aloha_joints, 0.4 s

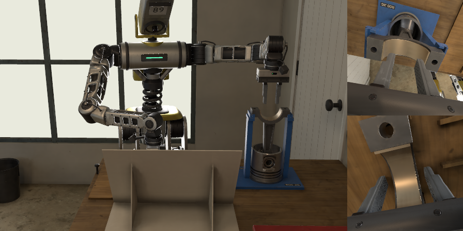R joints 50 15 -69 81 -130 91 -22, 446 -45 33, 0 0 -100, -98 18 0, 62. L joints 97 53 -81 69 89 -106 6, 515 390 325, 0 0 -100, -17 -98 0, 34. Torso joints 476. Base. Camera 1928 -198 737, -94 15 -30, 15 99 0
[1.696, 0.924, -1.407, 1.202, 1.546, -1.847, 0.105, 0.31, 0.872, 0.259, -1.196, 1.409, -2.262, 1.595, -0.381, 0.56, 0.476, 0.000, 0.000, 0.000]

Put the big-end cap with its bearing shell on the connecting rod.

[1.696, 0.924, -1.407, 1.201, 1.546, -1.847, 0.105, 0.31, 0.863, 0.256, -1.204, 1.391, -2.270, 1.572, -0.388, 0.56, 0.476, 0.000, 0.000, 0.000]
